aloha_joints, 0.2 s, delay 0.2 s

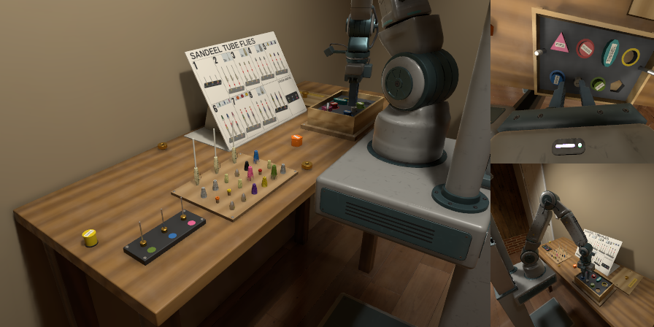R joints 24 25 -31 127 24 32 -86, 309 -300 91, 0 0 -100, 23 -97 1, 26. Torso joints 562. Base. Camera -131 836 480, 54 -71 -46, -80 -60 -3
[0.415, 0.444, -0.535, 2.225, 0.418, 0.562, -1.500, 0.24, 0.562, 0.000, 0.000, 0.000]

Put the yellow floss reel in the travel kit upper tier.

[0.120, 0.267, -0.604, 2.401, 0.294, 0.531, -1.182, 0.38, 0.562, 0.000, 0.000, 0.000]
